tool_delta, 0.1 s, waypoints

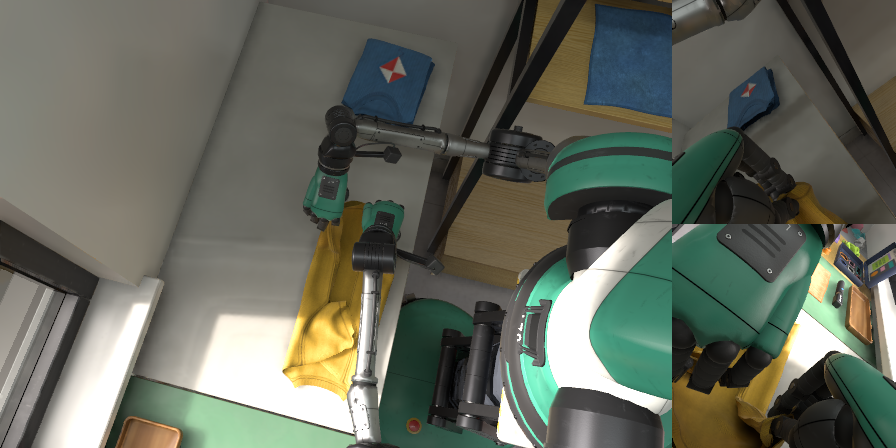R -4 1057 386, 1 100 3, -26 3 -97, 0, tips 14 46 123, 21 53 126, 2 52 125, -13 47 122, -28 49 110. L 106 1058 352, 1 100 5, -25 5 -97, 0, tips 15 -41 123, 22 -51 126, 6 -50 125, -13 -47 121, -28 -49 109. Base. Camera 1199, 0 94 33, 100 0 0

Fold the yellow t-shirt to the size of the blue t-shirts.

R499546475497500500500t507540472i497472485m503488494r500501500l500500500 L501545474496501500500t507459473i496528485m499513493r500499500 B500500500
